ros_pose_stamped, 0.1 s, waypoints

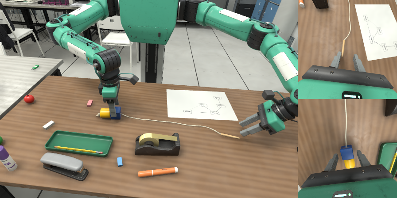R 680 -29 48, -1 3 -100, 98 18 0, 62. L 688 469 44, -9 -58 -81, -99 16 0, 40. Base. Camera 1204 195 525, -78 -13 -61, -18 98 2
right_pose: {position: {x: 0.6803, y: -0.0292, z: 0.0478}, orientation: {x: -0.639, y: -0.769, z: -0.009, w: 0.012}}
right_gripper: {position: 0.0625}
left_pose: {position: {x: 0.6880, y: 0.4695, z: 0.0442}, orientation: {x: 0.615, y: -0.725, z: 0.202, w: 0.236}}
left_gripper: {position: 0.0401}
base: {forward: 0.0000, left: 0.0000, turn_left: 0.000}

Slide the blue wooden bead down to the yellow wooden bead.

right_pose: {position: {x: 0.6796, y: -0.0285, z: 0.1112}, orientation: {x: -0.638, y: -0.770, z: -0.011, w: 0.011}}
left_pose: {position: {x: 0.6907, y: 0.4844, z: 0.1085}, orientation: {x: 0.614, y: -0.723, z: 0.204, w: 0.241}}
base: {forward: 0.0002, left: 0.0010, turn_left: 0.001}
